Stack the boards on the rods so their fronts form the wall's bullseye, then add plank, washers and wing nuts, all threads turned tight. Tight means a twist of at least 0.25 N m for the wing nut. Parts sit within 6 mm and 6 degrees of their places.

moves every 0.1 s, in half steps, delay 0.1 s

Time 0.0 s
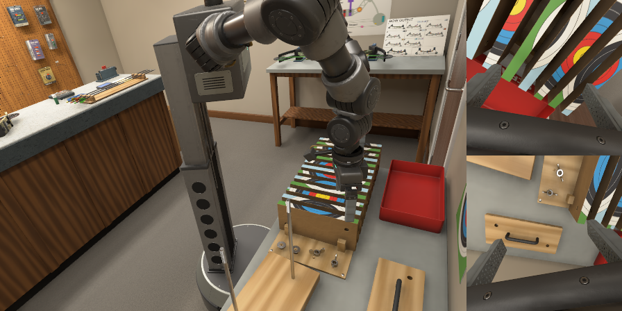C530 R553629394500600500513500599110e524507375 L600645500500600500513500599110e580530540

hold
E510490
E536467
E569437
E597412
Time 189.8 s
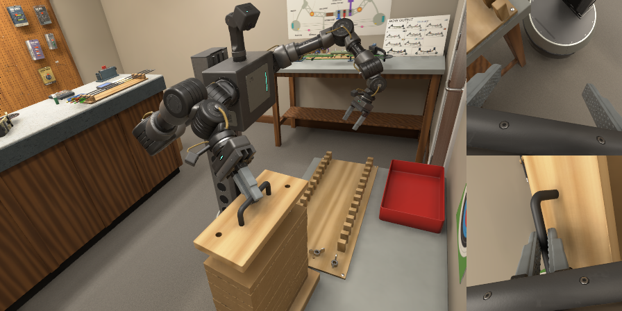C530 R497597369539560431449577538012e427585445 L619665577447585497494500600110e624566626

hold
hold
R499496504
hold
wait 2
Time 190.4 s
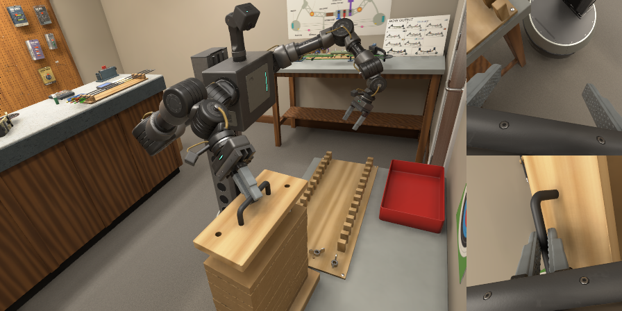C530 R497596369539560430449577538012e427585445 L619665577447585497494500600110e624566626

R501510501
R501520501501500501500
R499524501
R499518501
R499514501
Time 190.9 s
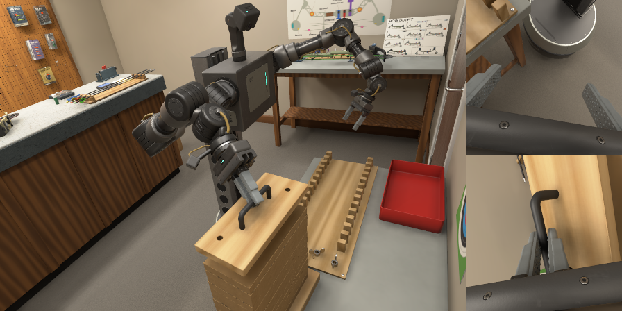C530 R497600369539561431448577538012e426587446 L619665577447585497494500600110e624566626

R500510503
R500510503
R500514503
R499522501
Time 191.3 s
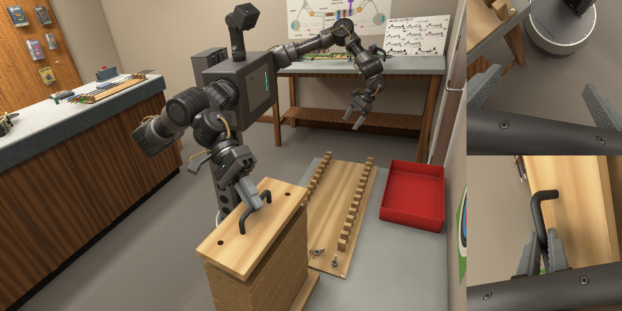C530 R497603369539561431448577538012e426588446 L619665577447585497494500600110e624566626

R499528501
R499530501
R500524503
R500516503
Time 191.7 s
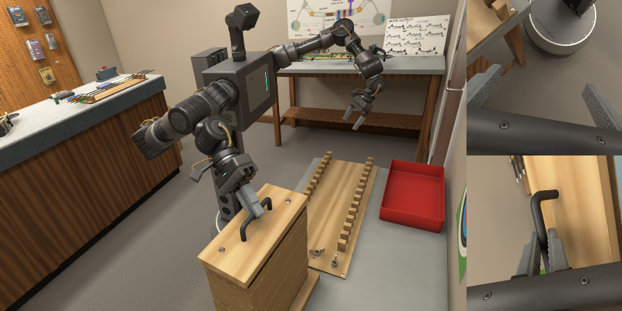C530 R497609369539561431448577538012e423591447 L619665577447585497494500600110e624566626

R500506503
hold
hold
hold
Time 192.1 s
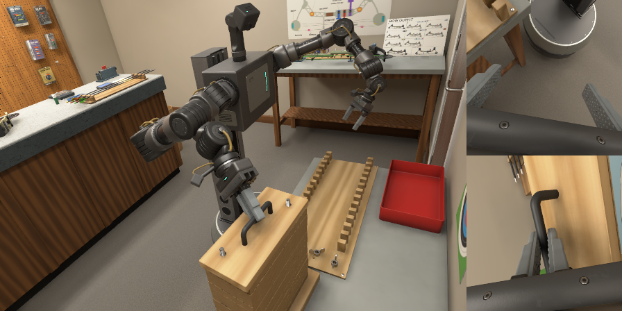C530 R497611369539561431449577538012e423592447 L619665577447585497494500600110e624566626

R500500500500500500522
hold
hold
hold
R499498504
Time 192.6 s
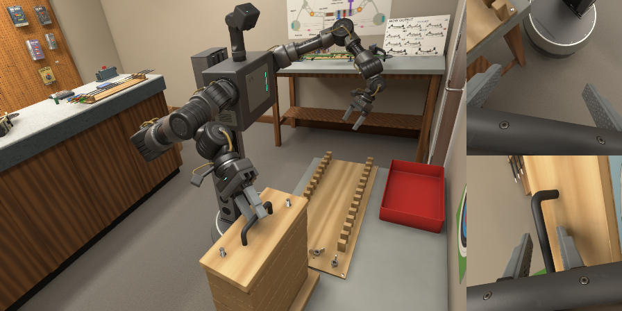C530 R497611369539561431449577538034e423592447 L619665577447585497494500600110e624566626

R492488514
R482474530
R477462544
R472462551
